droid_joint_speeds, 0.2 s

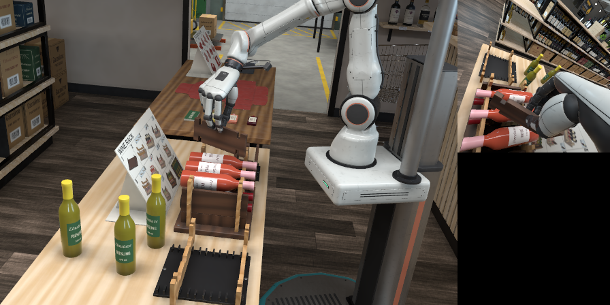R joints 33 3 121 28 65 -120, 496 -125 308, 1 0 -100, 74 68 0, 6, tips 21 53 175, 32 79 178, 9 80 176, -14 60 80, -31 60 72. Torso joints 584. Base. Camera 796 1380 897, -20 -89 -41, -98 19 6

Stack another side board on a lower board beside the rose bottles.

[-0.60, 0.06, -0.10, -0.12, 0.17, -0.15, 1.00, 0.000, 0.000, 0.000, 0.000, 0.000, 0.000, 0.000, 0.000, 0.000, 0.000, 0.000, 0.000, 0.000, 0.000, 0.000, 0.000, 0.000, 0.000, 0.00]
